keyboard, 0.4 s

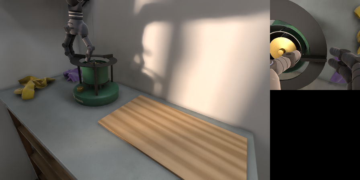R -280 185 718, -4 100 2, -96 -4 27, 70, tips 0 -48 176, 15 45 178, -15 45 177. Camera 1239, 3 45 89, 100 -6 0

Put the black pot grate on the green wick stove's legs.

> a1 r24 s1 middle 0 0 1
